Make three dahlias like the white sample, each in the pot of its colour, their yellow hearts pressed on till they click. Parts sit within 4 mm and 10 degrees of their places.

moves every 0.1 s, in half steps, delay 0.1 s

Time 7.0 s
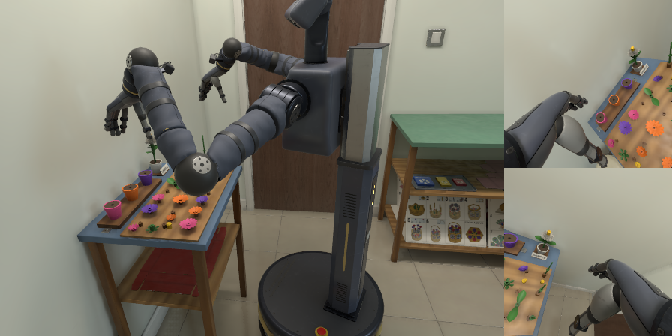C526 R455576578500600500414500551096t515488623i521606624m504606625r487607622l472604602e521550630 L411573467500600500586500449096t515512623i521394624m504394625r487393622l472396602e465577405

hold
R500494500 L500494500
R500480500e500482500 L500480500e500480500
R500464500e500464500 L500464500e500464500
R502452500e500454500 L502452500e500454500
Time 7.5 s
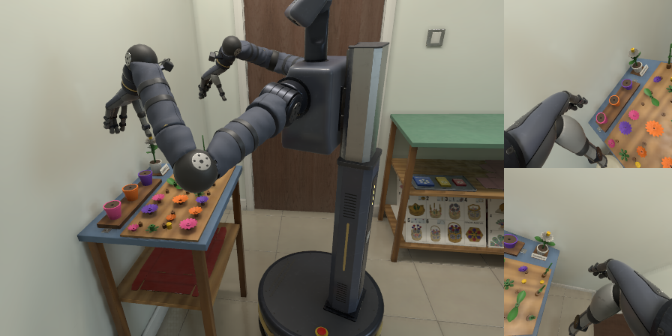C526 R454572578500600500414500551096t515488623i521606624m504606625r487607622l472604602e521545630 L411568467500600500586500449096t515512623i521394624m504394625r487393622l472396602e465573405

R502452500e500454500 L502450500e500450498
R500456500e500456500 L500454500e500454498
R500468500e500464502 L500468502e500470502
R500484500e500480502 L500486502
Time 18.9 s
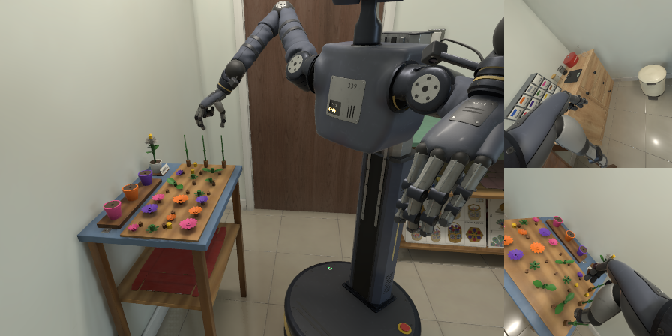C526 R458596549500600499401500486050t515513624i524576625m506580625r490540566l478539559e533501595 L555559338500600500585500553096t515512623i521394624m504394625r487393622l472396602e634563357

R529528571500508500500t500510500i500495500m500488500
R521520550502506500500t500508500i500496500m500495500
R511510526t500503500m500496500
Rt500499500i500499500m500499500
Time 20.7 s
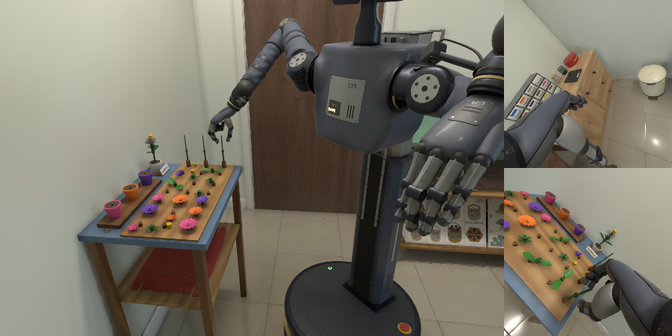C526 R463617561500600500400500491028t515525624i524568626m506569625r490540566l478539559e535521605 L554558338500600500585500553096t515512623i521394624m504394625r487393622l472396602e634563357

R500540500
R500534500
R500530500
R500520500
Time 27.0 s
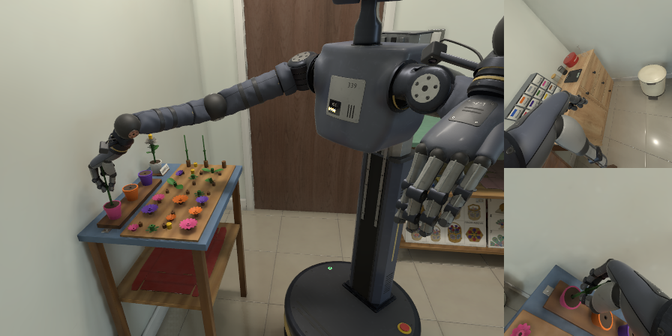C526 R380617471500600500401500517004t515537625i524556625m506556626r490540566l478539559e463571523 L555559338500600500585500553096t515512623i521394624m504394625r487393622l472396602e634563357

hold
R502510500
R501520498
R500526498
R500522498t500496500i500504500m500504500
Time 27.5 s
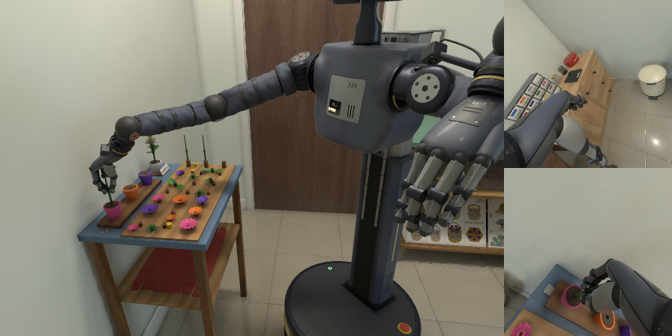C526 R380620470500600500401500517004t515537625i524556625m506556626r490540566l478539559e463573522 L555559338500600500585500553096t515512623i521394624m504394625r487393622l472396602e634563357

R500514500t500491500i500510500m500510500
hold
hold
hold
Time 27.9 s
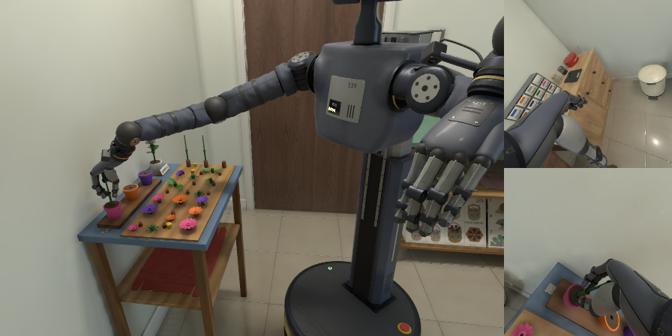C526 R380623470500600500401500517021t515529625i524565625m506565625r490540566l478539559e464573522 L555559338500600500585500553096t515512623i521394624m504394625r487393622l472396602e634563357

hold
hold
hold
R500474500
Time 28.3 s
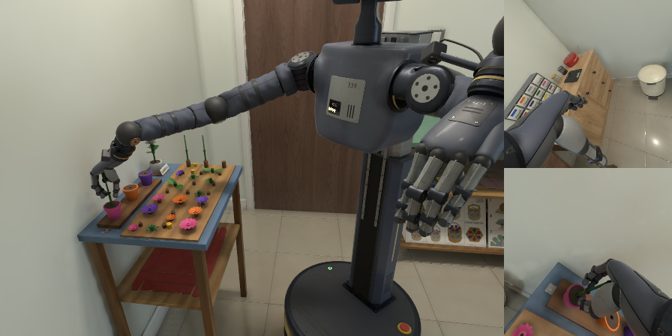C526 R380623470500600500401500517023t515528624i524566625m506566626r490540566l478539559e464573522 L555559338500600500585500553096t515512623i521394624m504394625r487393622l472396602e634563357

R500448500
R500428500
R500424502
R500420502
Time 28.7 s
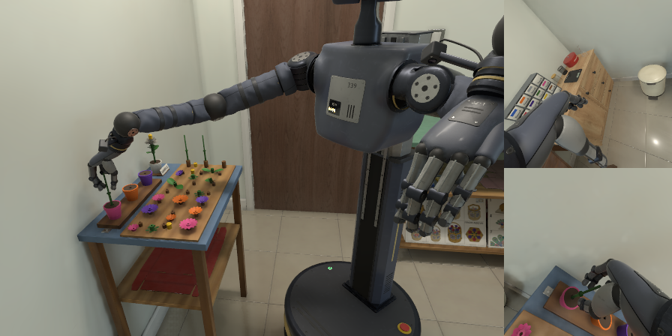C526 R380611470500600500401500517023t515528624i524566625m506566626r490540566l478539559e462569523 L555559338500600500585500553096t515512623i521394624m504394625r487393622l472396602e634563357

R503422503t500497500i500502500m500502500
R513426519e492472527
R526430539e495476553
R541436562
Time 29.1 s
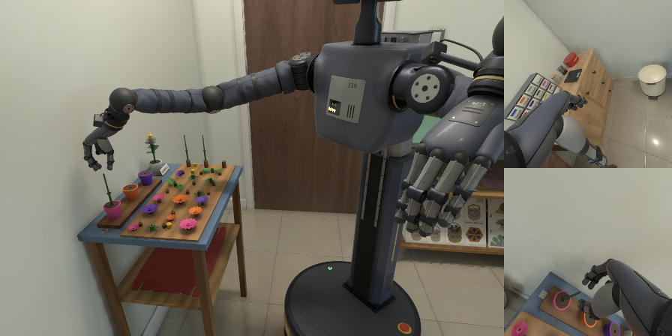C526 R382595473499600500401499517027t515526624i524568625m506568626r490540566l478539559e461563529 L555559338500600500585500553096t515512623i521394624m504394625r487393622l472396602e634563357

R551444578
R558458588
R561472592
R563488593
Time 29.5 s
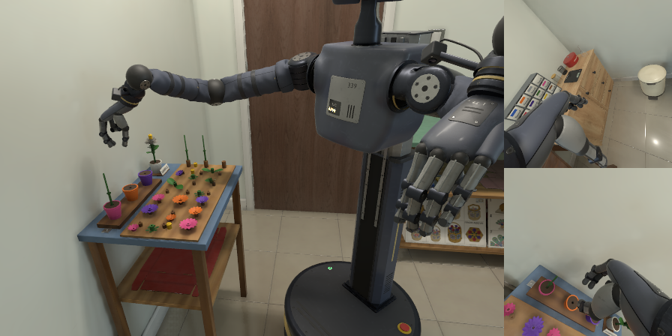C526 R393584490499600500401499517028t515525625i524568625m506568626r490540566l478539559e464562550 L555559338500600500585500553096t515512623i521394624m504394625r487393622l472396602e634563357

R566502595
R566510597e553482610
R564514597e563472610
R564514595e573458607
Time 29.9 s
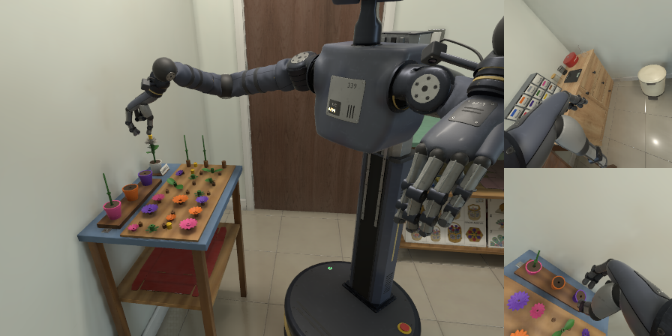C526 R406584510499600500401499517028t515525625i524568625m506568626r490540566l478539559e475559574 L554559338500600500585500553096t515512623i521394624m504394625r487393622l472396602e634563357

R566514595
R566514595
R564512595
R563512593
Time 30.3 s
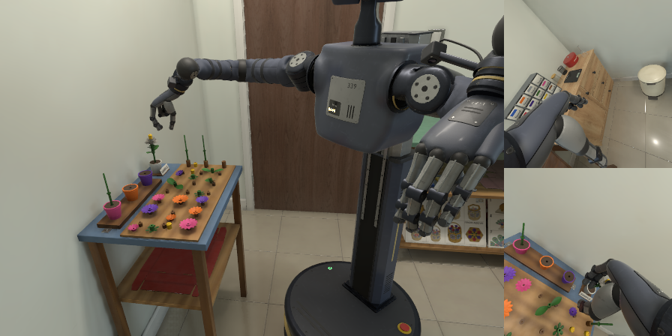C526 R420587530499600500401499517028t515525625i524568625m506568626r490540566l478539559e495543595 L554559338500600500585500553096t515512623i521394624m504394625r487393622l472396602e634563357

R565512593
R565514593e609408532
R563514593e606426520
R557524587
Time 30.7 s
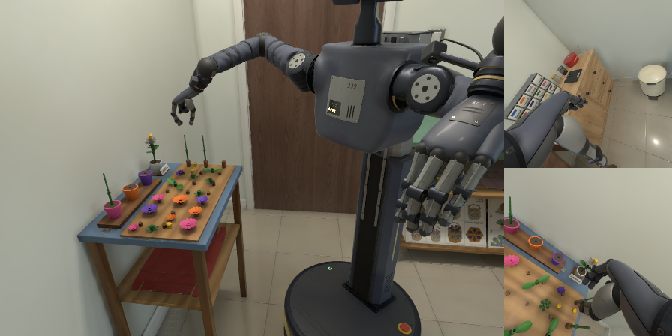C526 R434590550499600500401499517028t515525625i524568625m506568626r490540566l478539559e518523602 L555559338500600500585500553096t515512623i521394624m504394625r487393622l472396602e634563357

R550536576
R531546548
R514546521
R501530506
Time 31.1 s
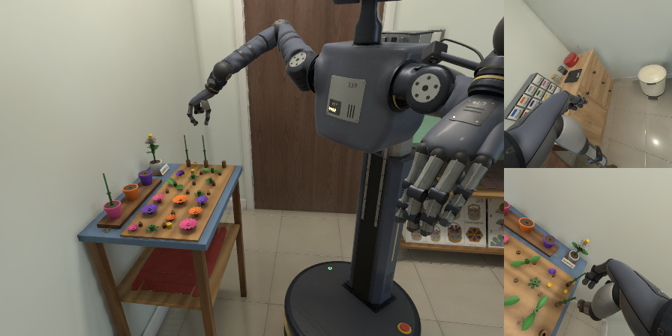C526 R443598564500600499401500517028t515525625i524568625m506568626r490540566l478539559e528518603 L555558338500600500585500553096t515512623i521394624m504394625r487393622l472396602e634563357

R498510500
hold
hold
hold
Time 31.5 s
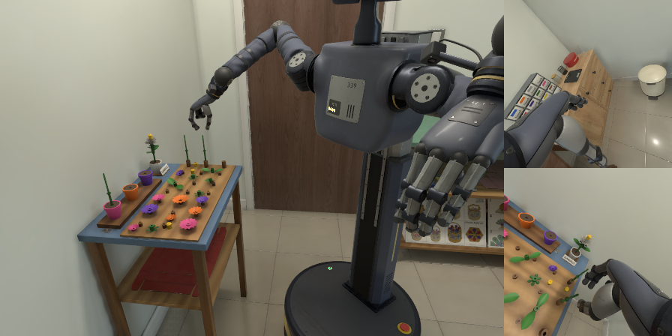C526 R443601564500600500401500517028t515525625i524568625m506568626r490540566l478539559e527518603 L555559338500600500585500553096t515512623i521394624m504394625r487393622l472396602e634563357

hold
R500524500
R500548500
R500562500
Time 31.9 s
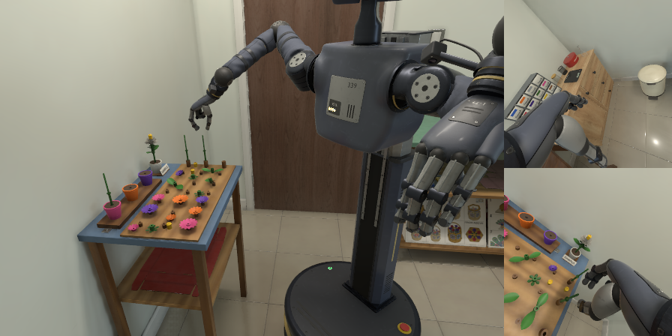C526 R443604564500600500401500517028t515525625i524568625m506568626r490540566l478539559e525520603 L555559338500600500585500553096t515512623i521394624m504394625r487393622l472396602e634563357

R500568500
R500564500
R501556498
R502546500
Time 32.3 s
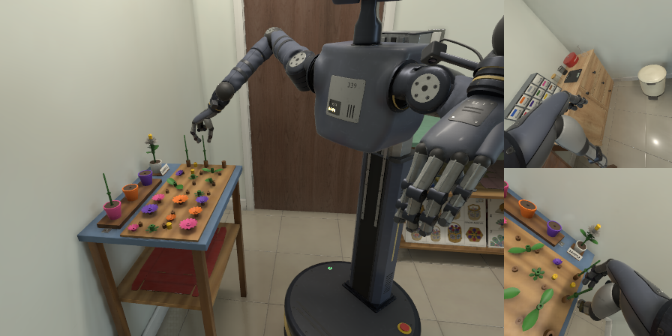C526 R443618564500600500401500517028t515525625i524568625m506568626r490540566l478539559e519526603 L554559338500600500585500553096t515512623i521394624m504394625r487393622l472396602e634563357

R500540500
R500534500502500500500
R500530500
R500518500
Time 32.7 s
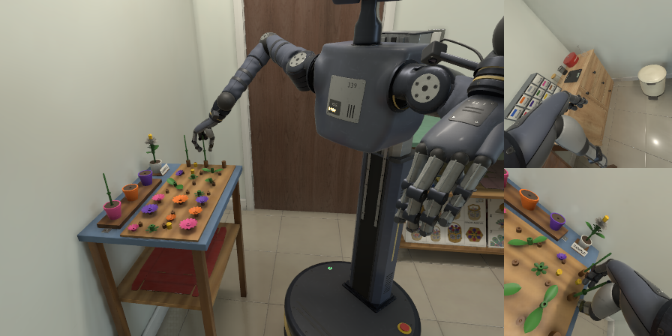C526 R443626564500600500401500517028t515525625i524568625m506568626r490540566l478539559e515530603 L555559338500600500585500553096t515512623i521394624m504394625r487393622l472396602e634563357

R500506500
hold
Rt500505500i500496500m500495500
Rt500506500
